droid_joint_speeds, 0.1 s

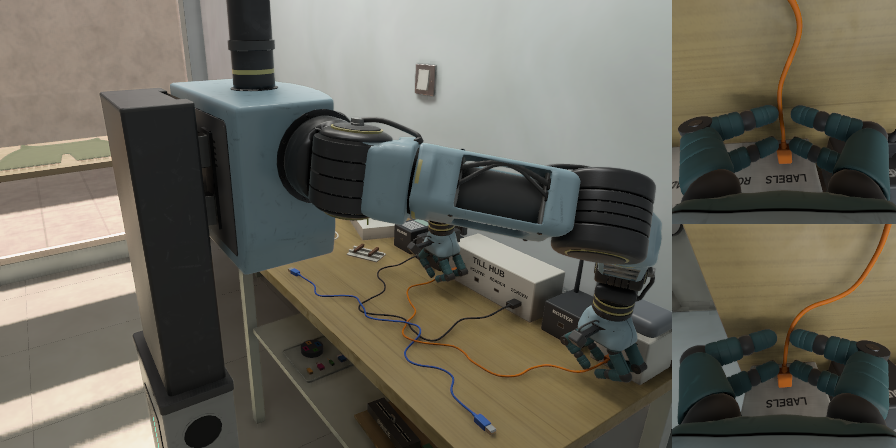R joints 83 48 -117 75 94 -50 -62, 536 -314 21, 10 6 -99, 1 100 6, 11, tips 19 -14 109, 19 13 109, -19 13 109, -19 -13 109. L joints 76 19 -107 71 78 -64 -36, 532 92 21, 9 2 -100, 7 100 2, 10, tips 19 13 109, 19 -13 109, -19 -13 109, -19 13 108. Torso joints 754. Base. Camera -225 -715 602, 46 80 -37, 86 -51 -2

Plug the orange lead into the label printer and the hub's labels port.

[0.06, 0.06, -0.01, 0.12, -0.04, -0.03, 0.07, 0.82, 0.000, 0.000, 0.000, 0.000, 0.000, 0.000, 0.000, 0.000, 0.000, 0.000, 0.015, 0.001, 0.02, 0.01, 0.01, 0.04, 0.00, -0.02, 0.02, 0.83, 0.000, 0.000, 0.000, 0.000, 0.000, 0.000, 0.000, 0.000, 0.000, 0.000, 0.000, 0.000, 0.000, 0.000, 0.000, 0.00]
